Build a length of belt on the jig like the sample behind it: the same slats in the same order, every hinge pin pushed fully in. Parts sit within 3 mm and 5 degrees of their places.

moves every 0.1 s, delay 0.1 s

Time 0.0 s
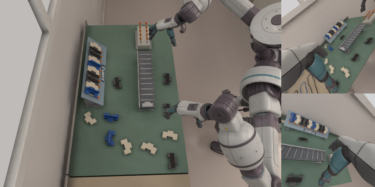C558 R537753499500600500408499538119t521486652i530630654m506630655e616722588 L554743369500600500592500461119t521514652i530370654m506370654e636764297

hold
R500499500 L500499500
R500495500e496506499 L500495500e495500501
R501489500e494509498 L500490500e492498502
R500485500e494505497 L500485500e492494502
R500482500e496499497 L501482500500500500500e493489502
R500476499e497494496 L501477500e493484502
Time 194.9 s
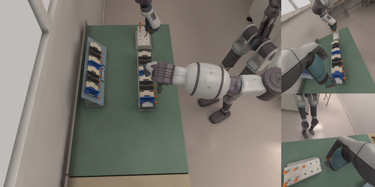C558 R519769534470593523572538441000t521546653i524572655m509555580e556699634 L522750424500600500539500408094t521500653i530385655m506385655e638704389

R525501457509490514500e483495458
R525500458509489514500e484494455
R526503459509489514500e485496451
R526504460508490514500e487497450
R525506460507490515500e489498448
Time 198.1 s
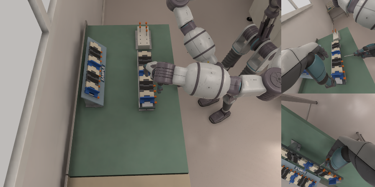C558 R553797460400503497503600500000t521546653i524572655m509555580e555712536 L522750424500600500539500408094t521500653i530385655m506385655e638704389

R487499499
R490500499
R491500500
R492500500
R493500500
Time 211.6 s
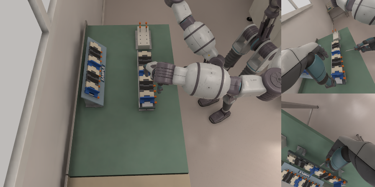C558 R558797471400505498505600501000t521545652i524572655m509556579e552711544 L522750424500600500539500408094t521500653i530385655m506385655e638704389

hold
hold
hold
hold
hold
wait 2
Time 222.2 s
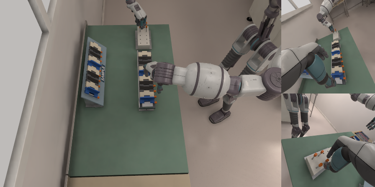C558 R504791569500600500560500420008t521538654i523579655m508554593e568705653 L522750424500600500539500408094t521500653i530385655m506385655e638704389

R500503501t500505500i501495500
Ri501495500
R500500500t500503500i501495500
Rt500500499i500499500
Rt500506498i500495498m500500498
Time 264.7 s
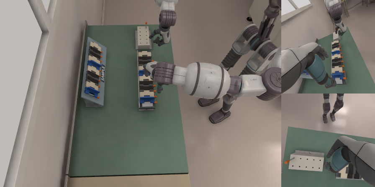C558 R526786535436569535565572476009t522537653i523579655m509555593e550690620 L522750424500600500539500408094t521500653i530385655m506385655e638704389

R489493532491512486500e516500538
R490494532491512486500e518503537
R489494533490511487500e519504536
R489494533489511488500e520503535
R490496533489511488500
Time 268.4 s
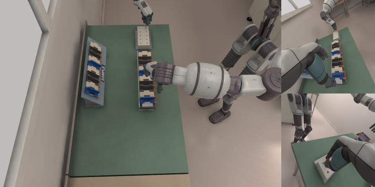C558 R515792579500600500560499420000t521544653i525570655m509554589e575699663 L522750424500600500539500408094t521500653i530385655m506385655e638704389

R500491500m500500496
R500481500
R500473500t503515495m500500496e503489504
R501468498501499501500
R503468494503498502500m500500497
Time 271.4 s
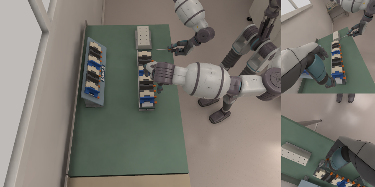C558 R554792515402521507521598497000t522544653i526570655m509556579e545703587 L522750424500600500539500408094t521500653i530385655m506385655e638704389

R506513486501494510500
R502509492501496506500
R500505496501497503500
R499503499500499501500
hold
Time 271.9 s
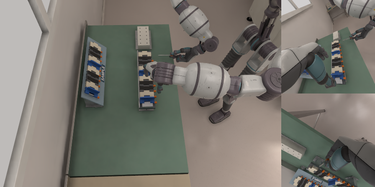C558 R557797508400505498505600500000t522544653i526570655m509556579e546710574 L522750424500600500539500408094t521500653i530385655m506385655e638704389

hold
hold
hold
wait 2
R497499500
R494499499
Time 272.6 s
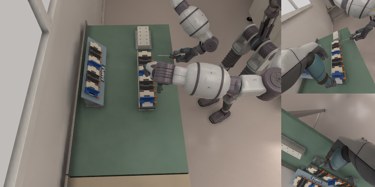C558 R557798508400505498505600500000t522544653i526570655m509556579e546710574 L522750424500600500539500408094t521500653i530385655m506385655e638704389

R489499498
R485499497500501499500e499491503
R483498497
R484498497
R488500499
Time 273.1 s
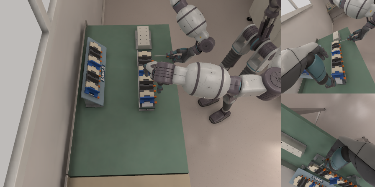C558 R550797507400505499505600500000t522544653i526570655m509556579e545707575 L522750424500600500539500408094t521500653i530385655m506385655e639704389

R490500500500500499500
R491499500
R492500500
R494500500
R496500500
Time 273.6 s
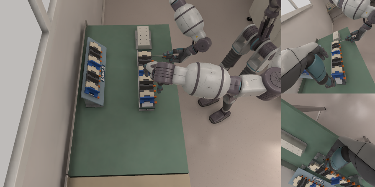C558 R545797506400506499506600500000t522544653i526570655m509556579e545705578 L522750424500600500539500408094t521500653i530385655m506385655e638704389

hold
R499500500
Rt504514496
hold
hold
R497500500
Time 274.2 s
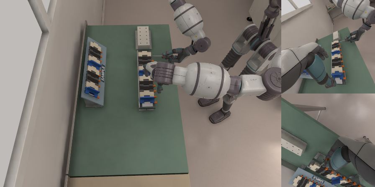C558 R544797506400506499506600500000t523544653i526570655m509556579e545705578 L522750424500600500539500408094t521500653i530385655m506385655e638704389

R493500500
R486500499
R481500499
R477500500
R476500500e500500513
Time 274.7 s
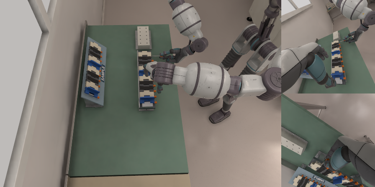C558 R540797506400506499506600500000t523544653i526570655m509556579e545704580 L522750424500600500539500408094t521500653i530385655m506385655e638704389

R479500500e501508517
R483500500t502511497i501488496e501508514
R488499500t501504499i500496499
R492499499t500499500i500501500
hold
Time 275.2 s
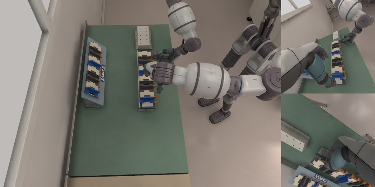C558 R529797506400506499506600500000t523543653i525570655m509556579e545705586 L522750424500600500539500408094t521500653i530385655m506385655e638704389

Rt500499500
R503500500t500499500i500500499
R506500500t500497500i500502500
R510500500t500493500i499508499m500499504
R512499500t499494500i498509499m500498508
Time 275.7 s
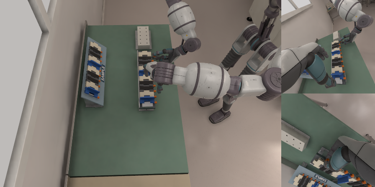C558 R529797506400506499506600500003t523541653i525573655m509556579e545705586 L522750424500600500539500408094t521500653i530385655m506385655e638704389

R512495501t498497500i498505499m500498509
R511491501t499501500i499501500m500499508
R507488500m500500506
R502488500t500501500m500500503
R497492500m500501503
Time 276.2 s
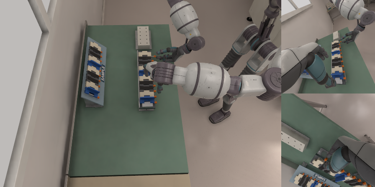C558 R535794506400506498506600500009t522537653i523580655m509554590e545705586 L522750424500600500539500408094t521500653i530385655m506385655e638704389

R492497500
R489501500
R488502500
R490503500
R493502500
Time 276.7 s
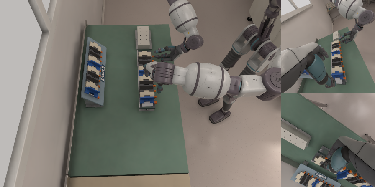C558 R531792506400506499506600500009t522537653i523579655m509555593e545703587 L522750424500600500539500408094t521500653i530385655m506385655e638704389

R496501500
hold
R496500500
Ri499501501
hold
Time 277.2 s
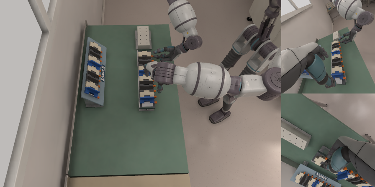C558 R530793506400507499507600500009t522537653i524578654m509555593e545703588 L523750424500600500539500408094t521500653i530385655m506385655e639704389

hold
R498500499
R501500499i499502501
R507499500
R514497500t500499500i500502500e500499494
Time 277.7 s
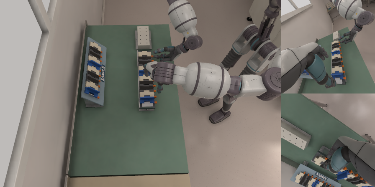C558 R530792506400506499506600500010t522537653i523580656m509555593e545703588 L522750424500600500539500408094t521500653i530385655m506385655e638704389

R522492500t500495500i500504499e499498492
R527487500t499492500i499507499e499498492
R529483501t500490500i499510499e500498493
R528478501t500490500i499510500
R528476501i499507500
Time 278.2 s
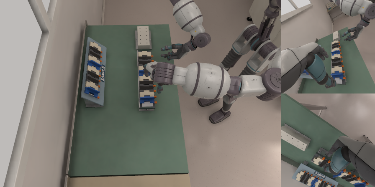C558 R543786506400506498506600500023t521528653i522588655m509555593e544702585 L522750424500600500539500408094t521500653i530385655m506385655e638705389

R528479501
R524480500
R519483499
R512489499
R507494500
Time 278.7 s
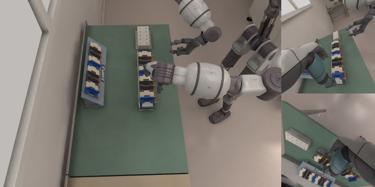C558 R555776507400507498507600500030t521523653i522593655m509555593e544700581 L522750424500600500539500408094t521500653i530385655m506385655e638704389

R503497501
hold
R500500500
hold
hold
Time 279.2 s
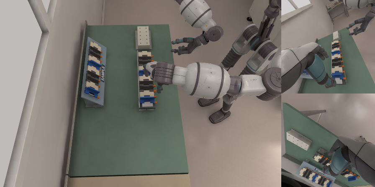C558 R556775507400506499506600500030t521523653i522593655m509555593e544700580 L522750424500600500539500408094t521500653i530385655m506385655e638704389

hold
hold
hold
hold
hold
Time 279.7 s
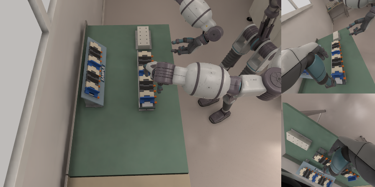C558 R556775507400506499506600500030t521523653i522593655m509555593e544700580 L522750424500600500539500408094t521500653i530385655m506385655e638704389

done
